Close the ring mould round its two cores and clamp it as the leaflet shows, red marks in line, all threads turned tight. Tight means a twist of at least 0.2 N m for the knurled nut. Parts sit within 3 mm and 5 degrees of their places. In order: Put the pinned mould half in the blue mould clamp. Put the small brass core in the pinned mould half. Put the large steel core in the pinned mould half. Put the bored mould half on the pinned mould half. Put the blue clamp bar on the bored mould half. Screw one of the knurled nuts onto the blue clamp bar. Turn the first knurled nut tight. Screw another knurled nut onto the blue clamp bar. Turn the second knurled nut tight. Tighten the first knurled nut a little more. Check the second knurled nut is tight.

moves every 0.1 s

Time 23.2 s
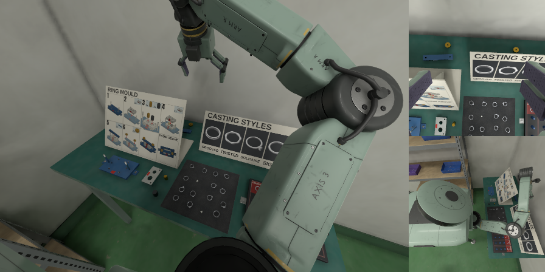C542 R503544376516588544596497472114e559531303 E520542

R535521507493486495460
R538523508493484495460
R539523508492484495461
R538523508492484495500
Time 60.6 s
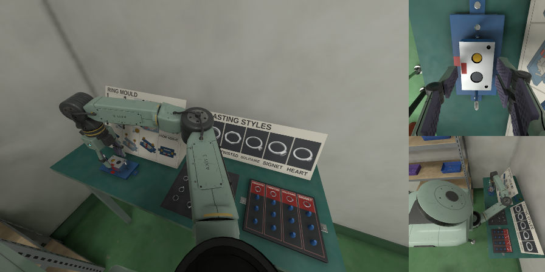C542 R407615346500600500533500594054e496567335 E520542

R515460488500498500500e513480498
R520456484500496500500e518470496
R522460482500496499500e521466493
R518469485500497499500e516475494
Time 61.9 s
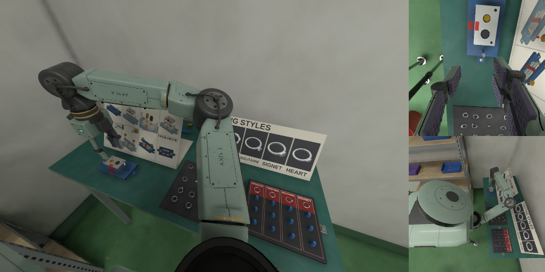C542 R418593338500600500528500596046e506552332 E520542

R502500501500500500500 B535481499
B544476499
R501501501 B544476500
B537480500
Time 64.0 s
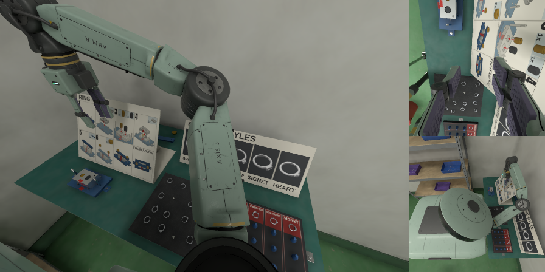C542 R420560343500600500527500596046e501537326 E520542

R517476541
R519484548
R519489550501499500500e494492495
R520491550e490488493
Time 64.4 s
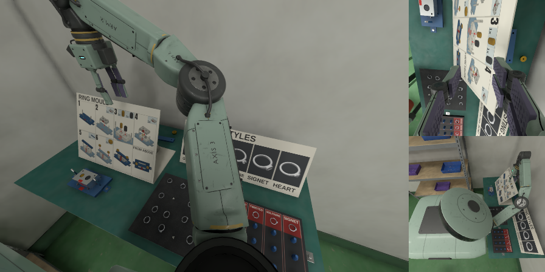C542 R428553363499600499527501596046e499534324 E520542

R520494550e484492493
R520499550e477497495
R520512548501499499500e480506499
R518525543
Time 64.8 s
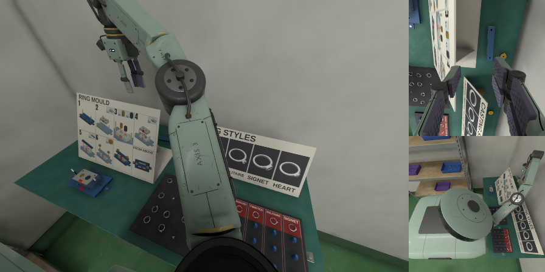C542 R437555384500600499526501597046e490533322 E520542

R513539531
R510549521
R508554514
R505555509
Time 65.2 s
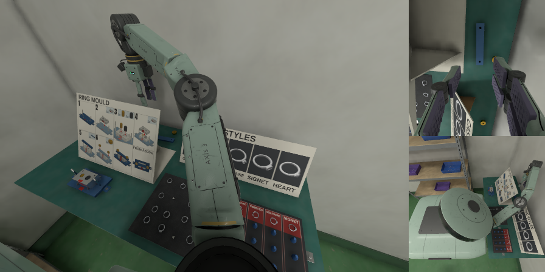C542 R441575392500600500526500597046e497541328 E520542

R503554506
R503554504
R502554502
R501554501
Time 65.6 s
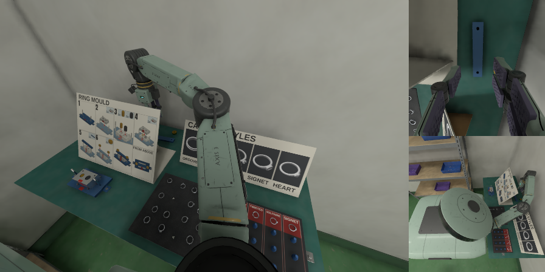C542 R442599393500600500526500597046e506551332 E520542

R501550501
R500544500
R500535500
R500525500
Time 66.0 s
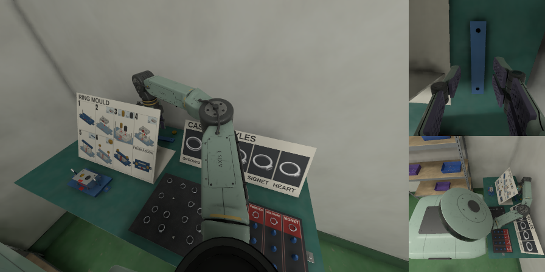C542 R442617393500600500526500597046e510560335 E520542

R500512500
R500503500
R500500500
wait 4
R499500499
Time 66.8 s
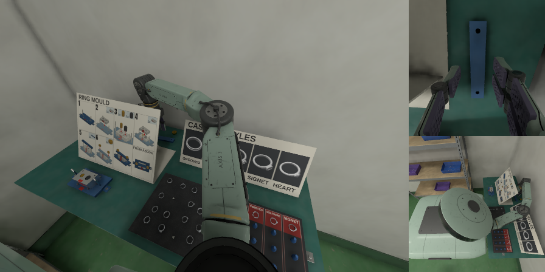C542 R442619393500600500526500597046e511561335 E520542

hold
hold
hold
Re500493498
Re497481495
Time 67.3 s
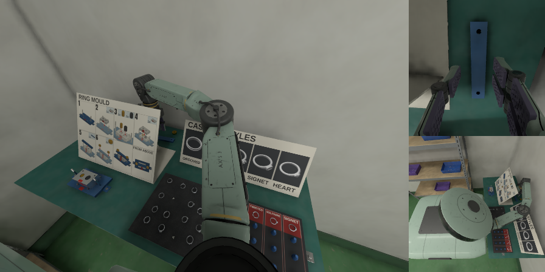C542 R442619393500600500526500597046e511560335 E520542

Re494473493
Re492472492
Re491474491
Re489476491
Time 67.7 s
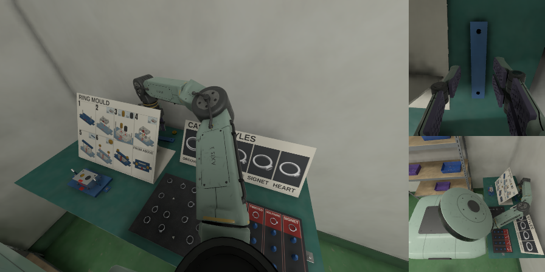C542 R442619393500600500526500597046e507549332 E520542

Re488479491
Re487479490
Re485480489
Re484482489
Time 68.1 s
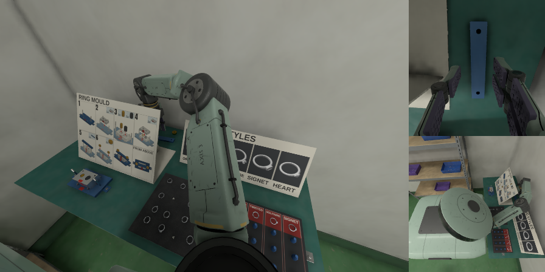C542 R442619393500600500526500597046e501540327 E520542

Re484485490
Re489490493
hold
hold
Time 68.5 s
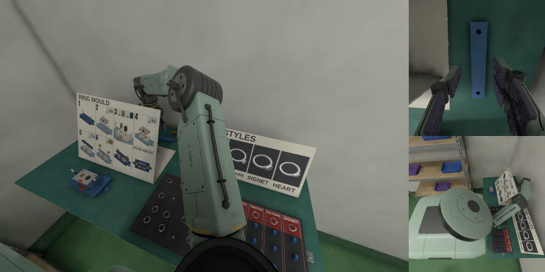C542 R442619393500600500526500597046e496535325 E520542

R501507501
R501514502e506511506
R501519502e509516509
R500519501e509515508
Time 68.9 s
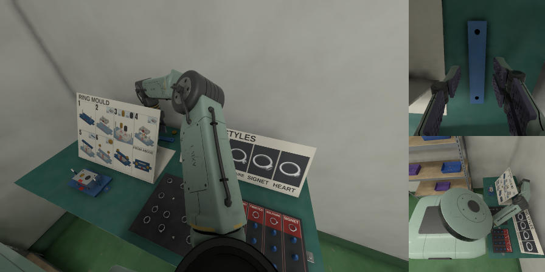C542 R442623394500600500526500597046e498539327 E520542

R499516500e506512506
R500511500e505508504
R500505500
R500501500
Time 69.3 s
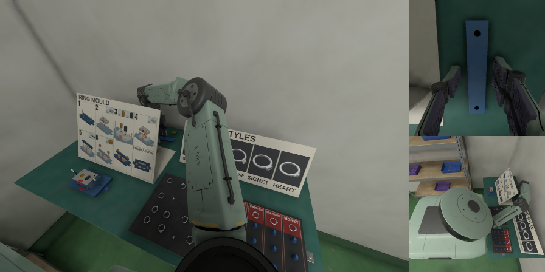C542 R442629394500600500526500597046e500543329 E520542

hold
R500500500500500500460
R500500500500500500460
R500500500500500500460
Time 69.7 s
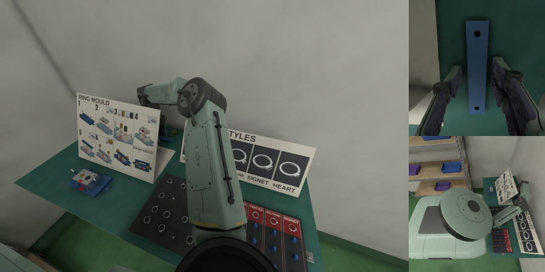C542 R442629394500600500526500597039e500543329 E520542

R500500500500500500461
hold
hold
hold
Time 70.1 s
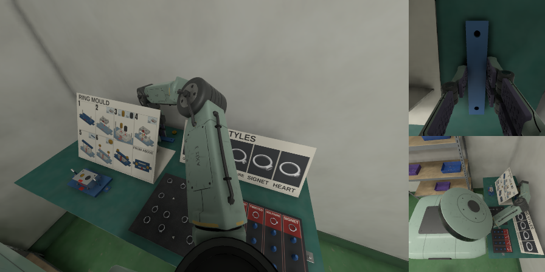C542 R442629394500600500526500597026e500543329 E520542

hold
hold
hold
R500488500e504498499
R500475500e508497499
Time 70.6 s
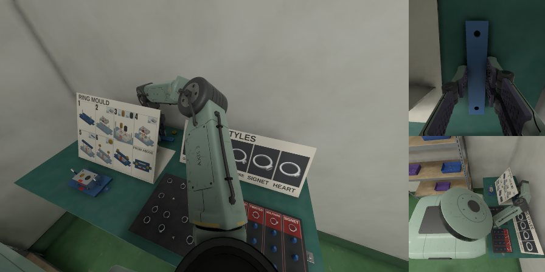C542 R442626394500600500526500597026e501543329 E520542

R500458499e511495498
R499448498e511496498
R499442497e509497498
R499443495e505498499
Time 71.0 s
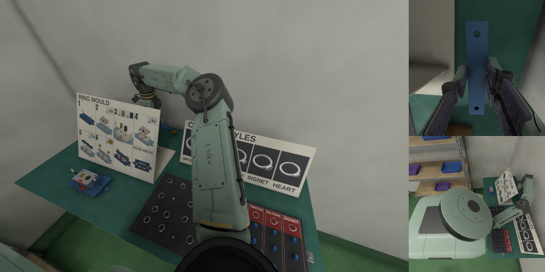C542 R442604393500600500526500597026e505541328 E520542

R498443494e500499499
R498443494e495498499
R499446494e489492495
R498445494
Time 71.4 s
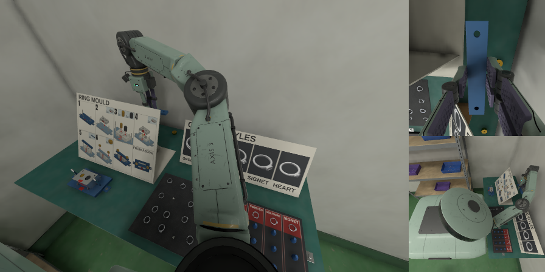C542 R441579390500600500526500597026e504539327 E520542

R495444491500500500500
R492447488500501500500
R485451481
R477460473
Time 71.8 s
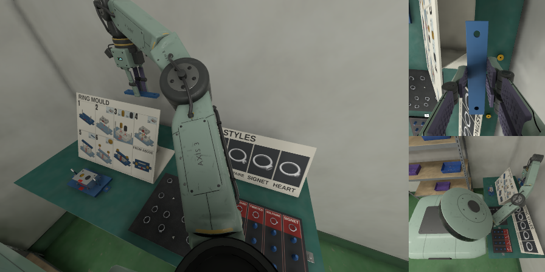C542 R436557383499600500527500596026e493532322 E520542

R469476466500501500500e487492492
R464490462500502500500e494498497
R462503461
R462509461500501500500
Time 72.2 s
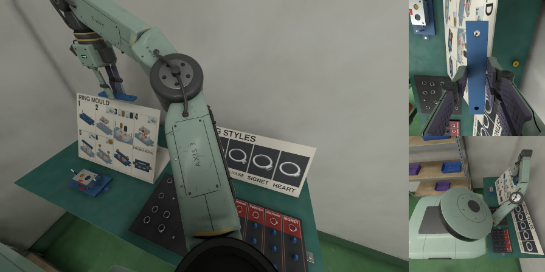C542 R421555367500600500529499596026e489530320 E520542

R463511461500502500500
R462511460
R462512461499501501500
R461513461499502501500e480507498
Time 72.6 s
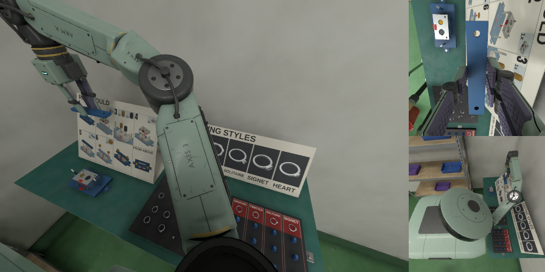C542 R404560350500600500531500595026e484530318 E520542

R462513461e476511499
R463514462500501500500e475510497
R466521464500501500500
R469530468500501500500
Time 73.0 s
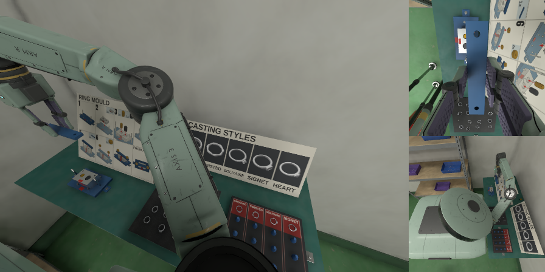C542 R389569334500600500533500594026e474534317 E520542

R478540478500501500500
R485549485
R494552494
R499555498
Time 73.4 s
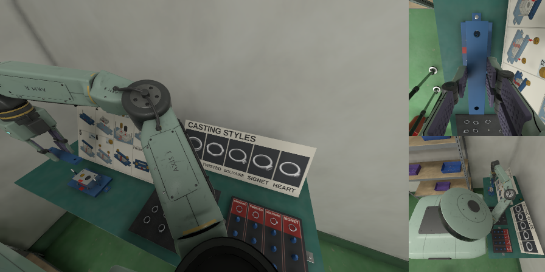C542 R383590328500600501534499594026e472542320 E520542

R501551501
R500545500
R500534500
R500524500
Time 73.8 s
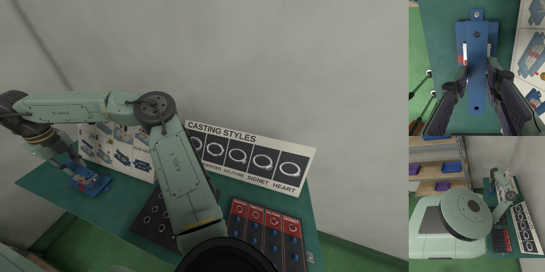C542 R383608328500600500534500594026e473550325 E520542

R501513500
hold
R500499500
hold
hold
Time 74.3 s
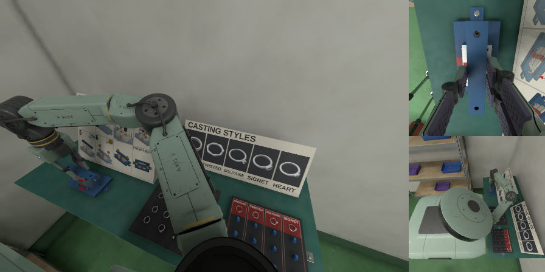C542 R383611328500600500534500594026e474552326 E520542

R500501500
R501504500
R501506500
R500506500
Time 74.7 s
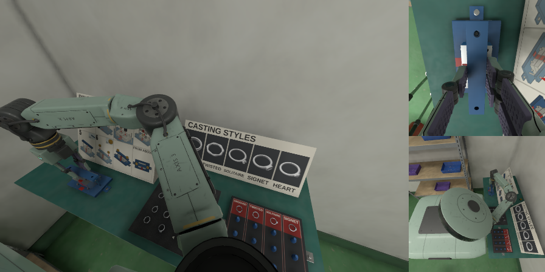C542 R383613329500600500534500594026e474552326 E520542

R500508499
R500510499
R500509500
R500506501
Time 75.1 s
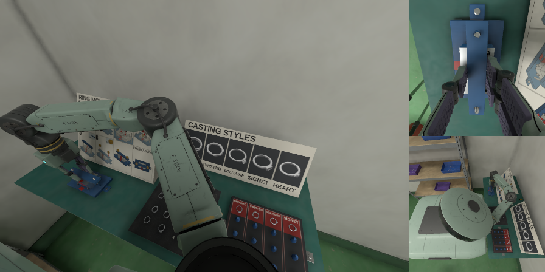C542 R383617328500600500534500594026e474554326 E520542

hold
R500500500
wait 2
R500500500500500500510
R500500500500500500507
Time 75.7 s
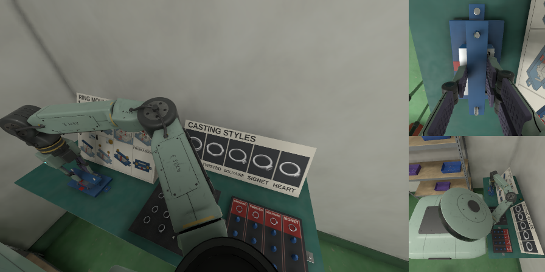C542 R383618329500600500534500594027e474555327 E520542

hold
hold
hold
hold
R502490499
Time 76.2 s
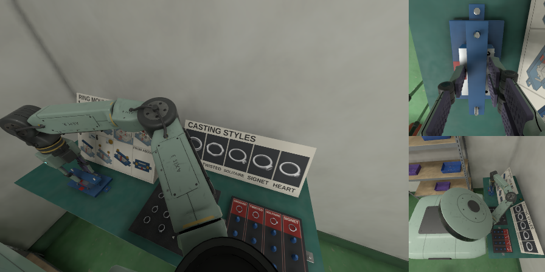C542 R383617328500600500534500594033e474555327 E520542

R507479498500500500514
R521473494
R535472490e535486507
R542472488e540492509
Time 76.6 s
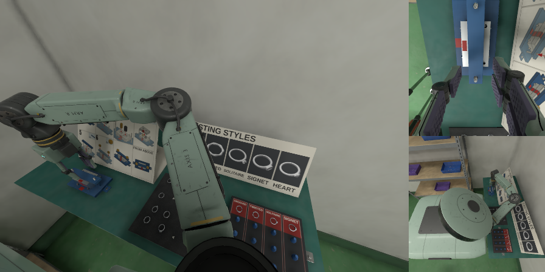C542 R394606325500600501534499594047e482549328 E520542

R545471487499501500500e542489506
R544472487e541486502
R545472487e540492502
R546473489e539502504
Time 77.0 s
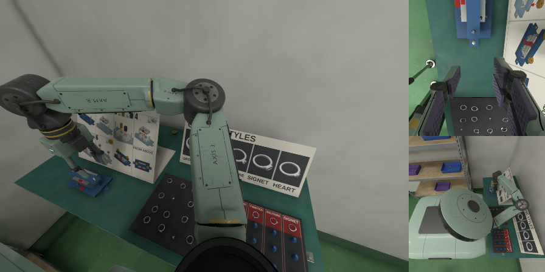C542 R413593320499600501534500594047e501544330 E520542

R547475492e540500501
R548478497e542496497
R550479502e545496494
R550483508e545500493
